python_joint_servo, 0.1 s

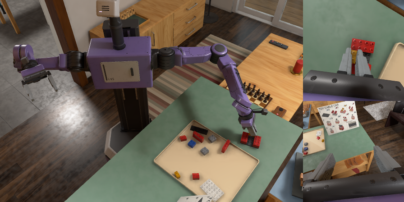R joints 146 100 84 130 87 84 -22, 410 -296 1198, 73 48 -48, 58 -81 7, 94. L joints 98 104 73 96 38 81 43, 391 694 836, 18 43 -88, 92 -40 0, 14. Torso joints 673. Camera 1225 213 2033, -67 -4 -74, 0 100 -5
right.servo_j([2.540, 1.750, 1.457, 2.272, 1.516, 1.466, -0.386])
right.gripper.move(0.094)
left.servo_j([1.702, 1.814, 1.280, 1.681, 0.671, 1.406, 0.753])
left.gripper.move(0.014)
torso.move(0.673)

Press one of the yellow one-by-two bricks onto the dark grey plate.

right.servo_j([2.540, 1.752, 1.458, 2.273, 1.516, 1.467, -0.387])
left.servo_j([1.696, 1.836, 1.261, 1.732, 0.591, 1.362, 0.840])
left.gripper.move(0.000)
